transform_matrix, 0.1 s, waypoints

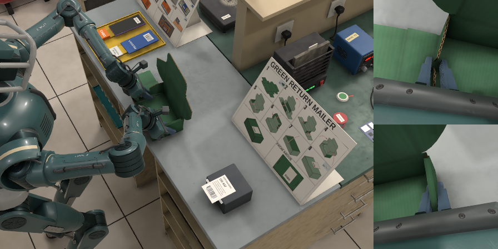R 539 -100 887, 64 2 -77, 3 -100 0, 9. L 515 95 882, 51 0 -86, 1 -100 0, 18. Base. Camera 247 -1022 2278, 21 54 -82, 93 -38 -1
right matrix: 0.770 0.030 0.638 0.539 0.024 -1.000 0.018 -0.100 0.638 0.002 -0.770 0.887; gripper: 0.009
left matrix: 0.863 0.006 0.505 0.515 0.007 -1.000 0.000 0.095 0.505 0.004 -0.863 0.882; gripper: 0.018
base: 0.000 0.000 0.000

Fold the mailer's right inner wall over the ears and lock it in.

right matrix: 0.766 0.018 0.642 0.539 0.022 -1.000 0.002 -0.101 0.642 0.012 -0.766 0.887; gripper: 0.000
left matrix: 0.862 0.008 0.507 0.516 0.015 -1.000 -0.010 0.095 0.507 0.016 -0.862 0.881
